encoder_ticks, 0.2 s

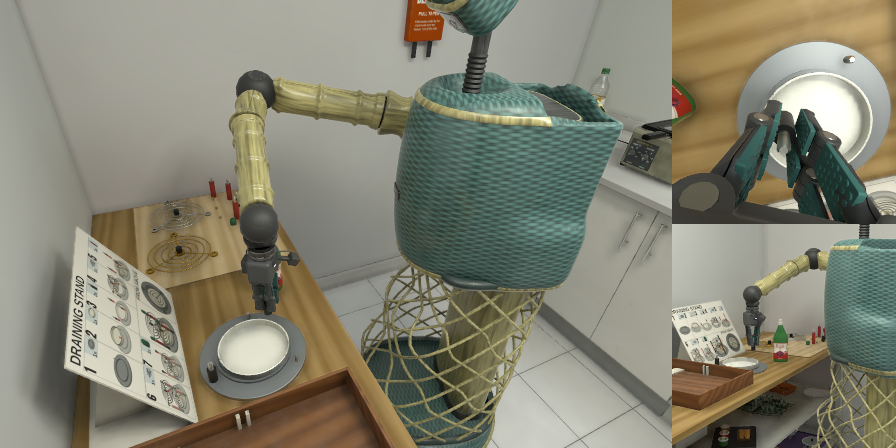R joints 100 7 71 108 -85 -70 111, 548 202 134, 0 -1 -100, 21 98 -1, 17. Torso joints 653. Base. Camera 443 948 845, -7 -84 -55, -100 7 2
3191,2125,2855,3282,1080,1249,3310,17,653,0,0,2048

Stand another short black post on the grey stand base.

3182,2075,2855,3280,1065,1259,3379,0,654,0,0,2048
